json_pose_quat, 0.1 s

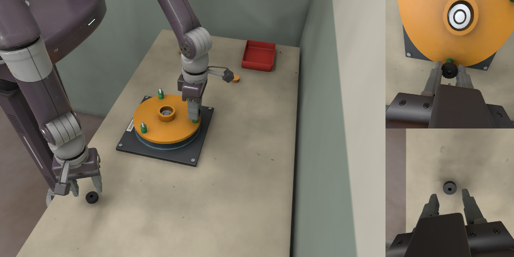R 353 -339 60, 0 0 -100, 85 53 0, 47. L 522 -21 102, 0 -1 -100, -11 99 -1, 30. Base. Camera 757 -650 737, -25 64 -73, 93 36 0
{"right": {"position": [0.353, -0.339, 0.060], "rotation": [0.002, -0.485, -0.875, 0.002], "gripper": 0.047}, "left": {"position": [0.522, -0.021, 0.102], "rotation": [0.001, -0.056, 0.998, -0.004], "gripper": 0.030}, "base": [0.000, 0.000, 0.000]}

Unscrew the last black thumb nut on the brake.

{"right": {"rotation": [0.001, -0.485, -0.875, 0.002]}, "left": {"position": [0.522, -0.020, 0.102], "rotation": [0.002, -0.304, 0.953, -0.003], "gripper": 0.001}}
